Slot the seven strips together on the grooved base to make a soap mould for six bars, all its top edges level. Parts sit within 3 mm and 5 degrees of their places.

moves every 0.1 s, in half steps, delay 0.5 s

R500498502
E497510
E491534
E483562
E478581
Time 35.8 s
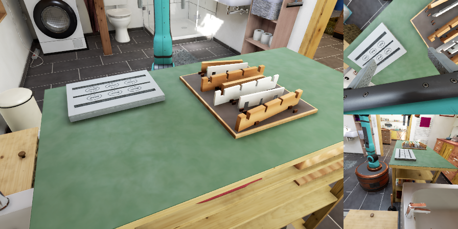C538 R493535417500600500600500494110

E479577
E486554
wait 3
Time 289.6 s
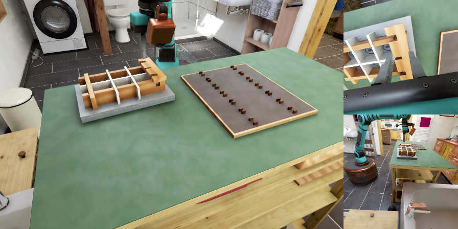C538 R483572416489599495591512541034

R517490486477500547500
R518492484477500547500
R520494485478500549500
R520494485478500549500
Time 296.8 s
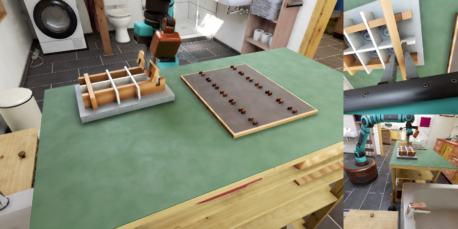C538 R484576405487599493590515540017

R497496501502500496494
R494496499502500495494
R492496499504500491494
R490496498505500489500
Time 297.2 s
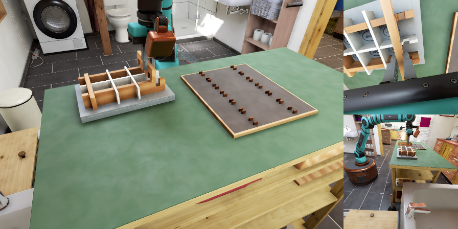C538 R482576404493600496591508541012

R492496499505500489500
hold
R496498500
R499496502501500498500
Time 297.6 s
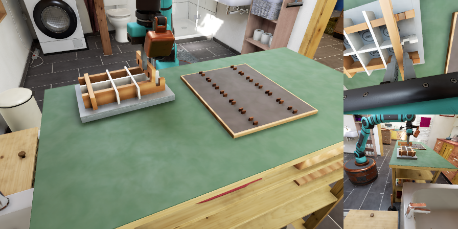C538 R482576404494600497591506541012

R499496502
hold
hold
hold
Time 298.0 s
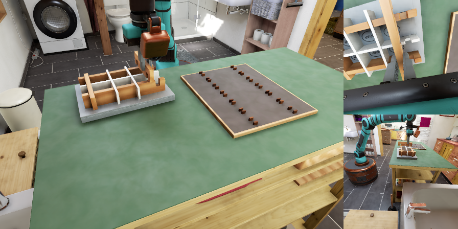C538 R481576403499600499591501541012

hold
hold
R504496502
hold
hold
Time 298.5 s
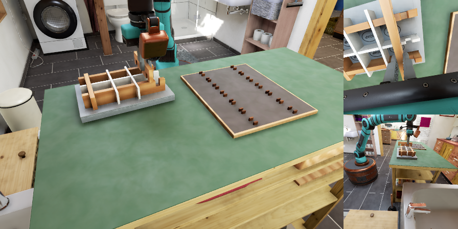C538 R480576403500600499591500541012

R501484503
R499470502
R499452502
R503444503
R520458505502500501500
R535482505
R540510505
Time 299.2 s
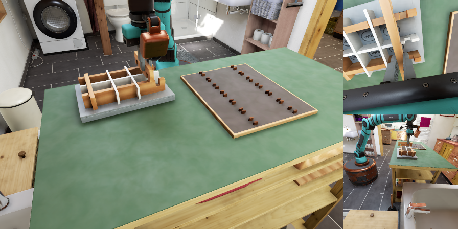C538 R481575403500600499591500541012

R533528504
R520532505
R509526504
R504516502
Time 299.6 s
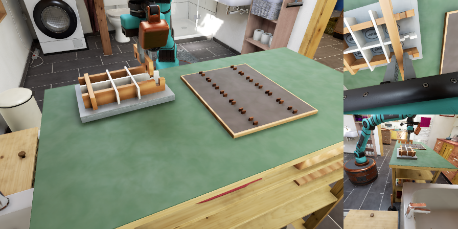C538 R481568403500600499591500541012

R501506503
hold
hold
hold
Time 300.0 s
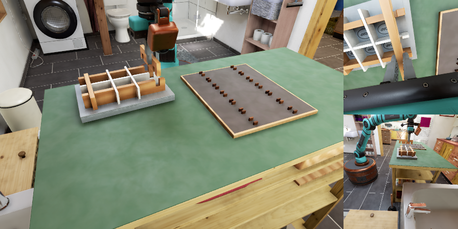C538 R487572404500600500591500541012

hold
R499502502
R499506502
R497510503
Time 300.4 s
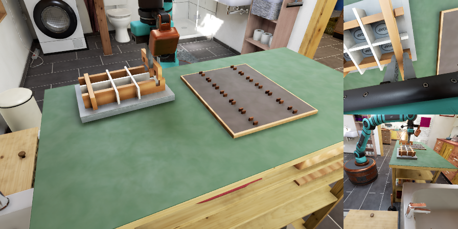C538 R487574404500600500591500541012

R498512504
R498512504
R499512502
R499512502
R499512502
R499514502
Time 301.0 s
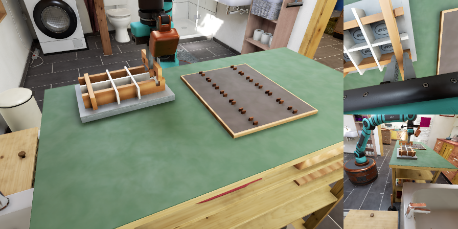C538 R487575404500600500591500541012

R501514503
R501514503
R501512503
R499510502
